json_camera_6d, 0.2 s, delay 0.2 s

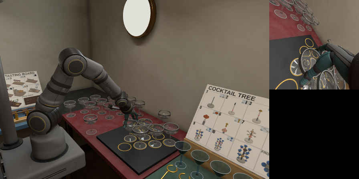R -26 197 1050, -2 95 30, 53 -25 81, 81, tips 12 -20 99, 17 94 102, 3 93 103. Base. Camera 1447, 2 -95 -31
{"arm": {"position": [-0.026, 0.197, 1.050], "rotation": [-0.849, -0.171, 0.500, 0.528, -0.246, 0.813], "gripper": 0.081, "thumb": [0.012, -0.020, 0.099], "index": [0.017, 0.094, 0.102], "middle": [0.003, 0.093, 0.103]}, "base": [0.000, 0.000, 0.000]}

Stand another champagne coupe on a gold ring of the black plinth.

{"arm": {"position": [-0.043, 0.161, 1.051], "rotation": [-0.834, -0.186, 0.519, 0.551, -0.248, 0.797], "gripper": 0.081, "thumb": [0.013, -0.016, 0.101], "index": [0.018, 0.095, 0.101], "middle": [0.003, 0.095, 0.102]}, "base": [0.000, 0.000, 0.000]}
